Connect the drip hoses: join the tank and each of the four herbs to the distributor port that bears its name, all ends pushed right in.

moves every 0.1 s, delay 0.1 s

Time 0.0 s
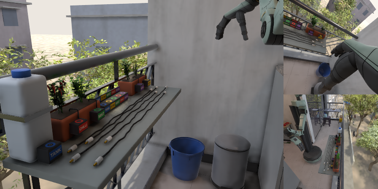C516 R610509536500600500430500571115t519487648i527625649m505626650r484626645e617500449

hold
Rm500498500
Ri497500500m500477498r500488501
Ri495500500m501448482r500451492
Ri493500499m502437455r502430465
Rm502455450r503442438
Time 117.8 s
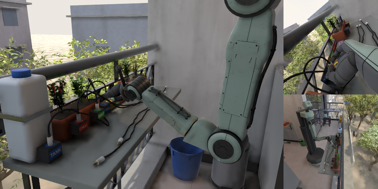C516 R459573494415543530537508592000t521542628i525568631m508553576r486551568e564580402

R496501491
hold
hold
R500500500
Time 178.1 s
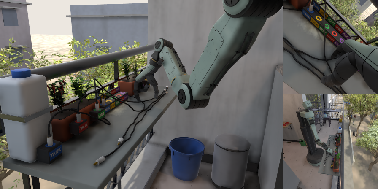C516 R509584529519598495405520522049t520510649i519604650m508553590r487548580e550561457

R523500496i501496499
R520500496
R517501496i500498500
R511501497
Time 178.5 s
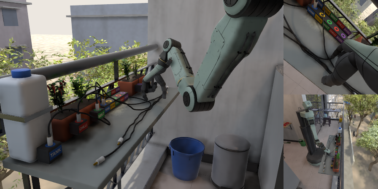C516 R519584528520598496405520522049t520510649i520604649m508553590r487548580e555563456

Ri500494501
Ri501496501
hold
hold
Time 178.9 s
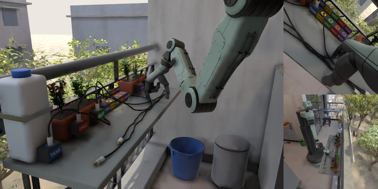C516 R522584527519598496405520522048t520510649i519602650m508553590r487548580e556563455

Ri500498500
hold
Ri500499500
hold
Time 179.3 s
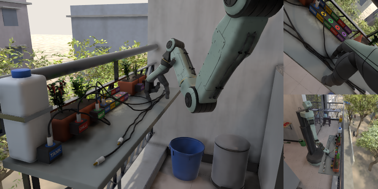C516 R522584527520598495405520522048t520510649i519601650m508553590r487548580e556563455

R497500502
R489499506500501501500
R481498510501502502500i500501500
R477498514501502503500i500502500
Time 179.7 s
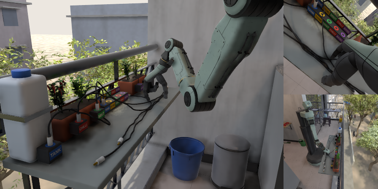C516 R518583529519598495405519523047t520510649i520601650m508553590r487548580e555563456

R476498517501502504500
R476499520501502504500
R479502519501502503500
R484505516502502503500
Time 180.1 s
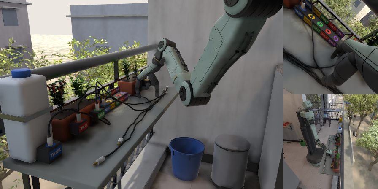C516 R508583537514599495405515526048t520510649i520602650m508553590r487548580e552559461

R490505511
R496503505
hold
hold
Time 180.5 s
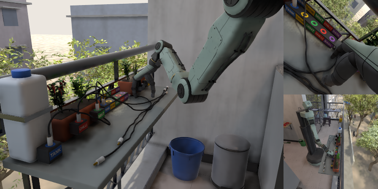C516 R504585541512599497405512528048t520510649i520602650m508553590r487548580e550557463

R507500502
R515499505
R519499507499501498500
R520498507498501496500
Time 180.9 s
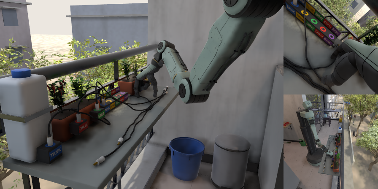C516 R508585542512599497405512528048t520510649i520602650m508553590r487548580e551557463

R520498505498502494500
R520498502499502494500
R521498501499501496500
R522498500499501497500
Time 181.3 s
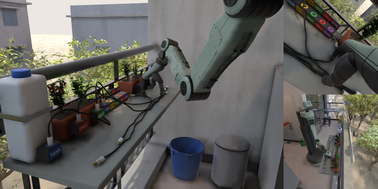C516 R517584544519598494407520530048t520510649i520603650m508553590r487548580e553555466

R521499500
R518501499
R510500499
R503500500
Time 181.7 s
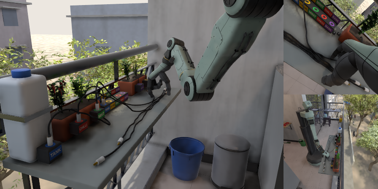C516 R526584544521598493407522531048t520510649i520603650m508553590r487548580e557556466

hold
hold
R496499506500501500500
R492500512500501501500
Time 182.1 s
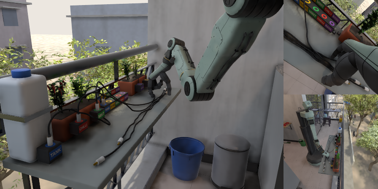C516 R526584544521597493407522531048t520510649i520603650m508553590r487548580e557556466

R490500516500501501500
R490500517501502501500
R492500518501502501500
R496500519501501501500
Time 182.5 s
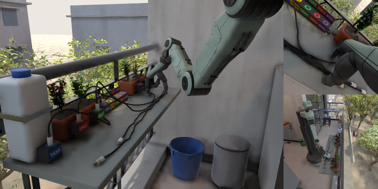C516 R522584551520598493408521533048t520510649i520602650m508553590r487548580e555551470

R500500520501501501500
R504500519501502502500
R508500518
R511500517
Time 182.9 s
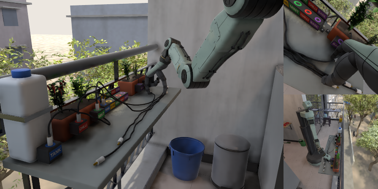C516 R522584560518598492408519535048t520510649i520602650m508553590r487548580e555545476

R511500516
R509500514t500501499i500499499
R505496509t500505494i500495493
R500493503501500500500t501509486i501492488
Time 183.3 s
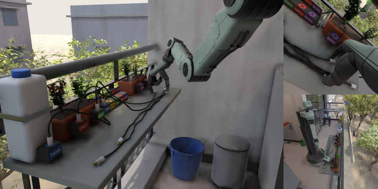C516 R527584566517598493408519535047t520511648i520601649m508553590r487548580e557540481

R497492501504499500500t502510482i502491484
R495494502507498500500t502508486i502492487
R495497503511496501500t501508493i501491493
R494499503514494501500t500509498i501491498
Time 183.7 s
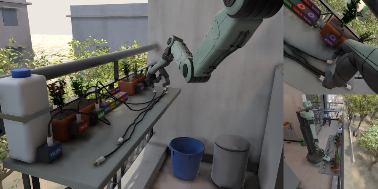C516 R525581568517599503407515534026t522525629i522587631m508553590r487548580e557542479

R494501503516493502500t500509500i501490500
R494501503517493502500t500505500i500495500
R495502502517494503500t500504500i500496500
R495502502517495503500t500496499i500498499m500500499
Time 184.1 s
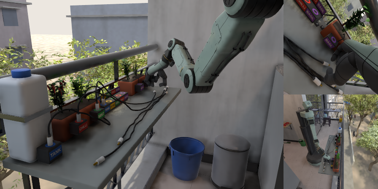C516 R522581570513596526404506527014t522533629i523579631m508553590r487548580e557549472

R497502501515496503500t501502498i502492497m500500497r500500498
R497502501512497502500t500499500i500499500m500499500r500501500
R499501501507498501500t500503501m500500501r500500501
Rt500501501i500500501r500500501
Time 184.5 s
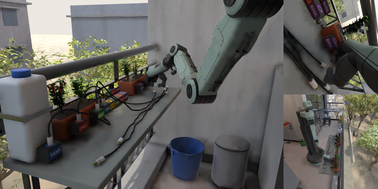C516 R521582572507588546402497522011t522533628i524576630m508552589r487549580e559558463

Rt501508497i501492497m500500497r500500497
Rt500502500i500501500m500500501r499500500
R500501500500499500500m500500501r500500501
R500504499500496501500i499505502
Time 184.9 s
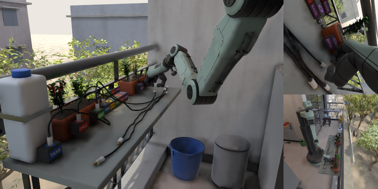C516 R521582572507588546402497522006t523538628i524573629m508552589r486549579e559558463

R499507498500491501500
R499511498499488501500
R500513498499486502500
R500512498499487502500
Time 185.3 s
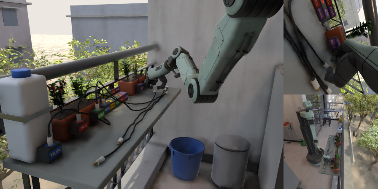C516 R520585571499589546400495507009t522536629i523577631m508552590r487549580e560557464

R500510499499489501500
R499509499499493501500
R499509499
R500506500
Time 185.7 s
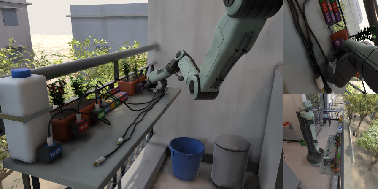C516 R520590571491589545400493494009t522536629i523577631m508552590r487549580e562555467

hold
hold
Rt500501500i500498500
Rt500505500i500495500
Ri501495500
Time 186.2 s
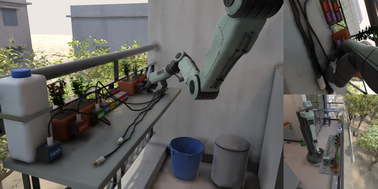C516 R520591571491589545400493494008t522537628i523576631m508552590r487549580e562555467

Rt500503501i500495500
Ri500495500
Rt500497500i500498500
Rt501503497i501495497m500500498r500500498
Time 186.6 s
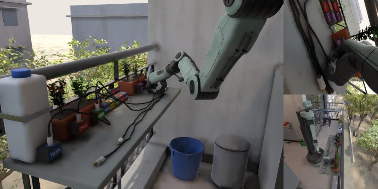C516 R520591571491589545400493494001t522541629i524571631m508552590r487549580e562555467

Rt502511494i503489493m500500496r500500496
Rt502517492i503485491
Rt501512495i501489494m500500496r500500496
Rt501511496i501489495m500500496r500500497
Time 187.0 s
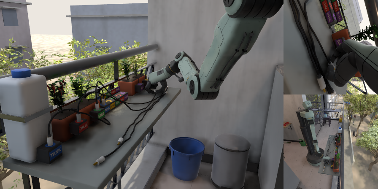C516 R520591571491589545400493494000t522541627i525569630m508553586r487549576e562555467

Rt501507497i501493497m500500496r500500497
Rm500500496r500501497
R500500500m500500496r500501497
R499495500499501499500m500500496r500501497
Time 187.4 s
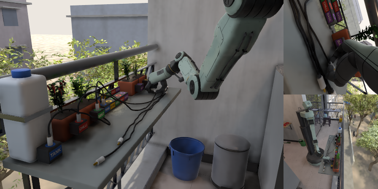C516 R520591571491589545400493494000t522541628i524569630m508553581r487549572e562555467

R499489499497504499500
R499485499493508500500m500501498r500501497
R499485499490511500500
R497484499489512500500
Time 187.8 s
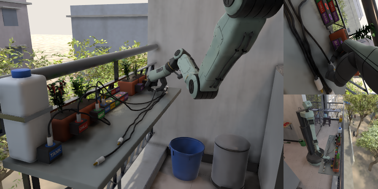C516 R520587570494591540400494501001t522541628i524569630m508553577r487550569e561554468

R496484498489513501500
R495483495488514502500t501508497i502492496m500500499r500501500
R494482494488514502500
R493482493489513502500t501509497i502491496
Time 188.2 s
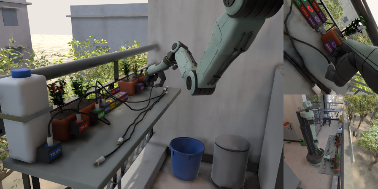C516 R518579568500598522403494524001t522542628i525569630m508554576r487551567e559550472

R493484492489513503500t501510496i501489495
R492486491489513504500t501508496i501491495
R491487490489513505500t502510495i502489494
R489488488489514506500t502512494i503487493
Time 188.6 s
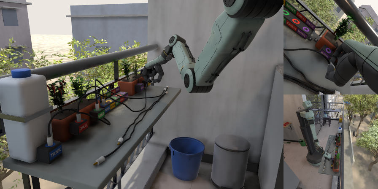C516 R515574564498600507409495542001t522542629i524569631m508554576r487552568e557549473

R488490487489514506500t502514493i503486492
R488493486490513506500t502516492i502485491
R488495486490513507500t503517491i501483489
R488496486490514508500
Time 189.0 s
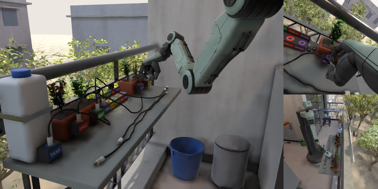C516 R510569558489599493420496560000t521543628i528568631m508554576r487552568e556551471

R487496486491514508500
R487497485492514509500t505516492
R487498484492514509500
R487499485492513509500
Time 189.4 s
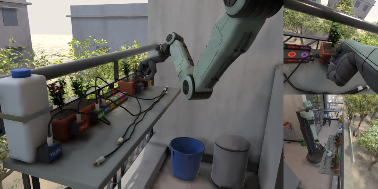C516 R504567551474595483436496577000t521543628i525568631m508554576r487552568e555555466

R487499485493513510500
R487500485494514510500t504514493i503485490
R487501484494514511500t504510496i502488493m500501499r500501499
R486501484494514511500t503507497i502491495
